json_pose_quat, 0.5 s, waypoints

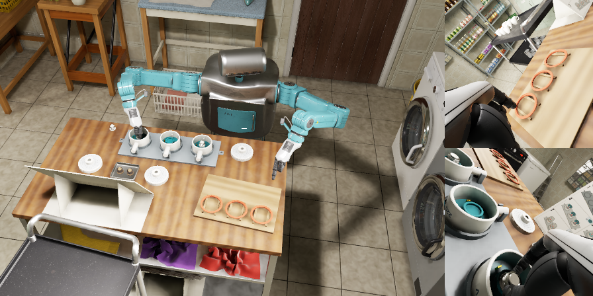R 453 -428 60, 1 0 -100, 89 45 1, 9, tips 15 29 124, 15 61 125, 7 45 62. L 638 232 152, 1 0 -100, -90 44 -1, 72, tips 15 12 123, 15 -106 124, 6 -43 74. Base. Camera 1784 138 1418, -69 -9 -72, -15 99 2
{"right": {"position": [0.453, -0.428, 0.060], "rotation": [0.005, 0.524, 0.851, 0.002], "gripper": 0.009, "thumb": [0.015, 0.029, 0.124], "index": [0.015, 0.061, 0.125], "middle": [0.007, 0.045, 0.062]}, "left": {"position": [0.638, 0.232, 0.152], "rotation": [0.002, -0.531, 0.847, -0.002], "gripper": 0.072, "thumb": [0.015, 0.012, 0.123], "index": [0.015, -0.106, 0.124], "middle": [0.006, -0.043, 0.074]}, "base": [0.000, 0.000, 0.000]}

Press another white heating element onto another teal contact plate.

{"right": {"position": [0.453, -0.428, 0.059], "rotation": [0.001, 0.524, 0.852, -0.001], "gripper": 0.000, "thumb": [0.018, 0.054, 0.115], "index": [0.020, 0.037, 0.115], "middle": [0.006, 0.044, 0.063]}, "left": {"position": [0.639, 0.231, 0.152], "rotation": [0.001, -0.531, 0.847, -0.002], "gripper": 0.071, "thumb": [0.015, 0.011, 0.123], "index": [0.015, -0.105, 0.124], "middle": [0.006, -0.044, 0.074]}}
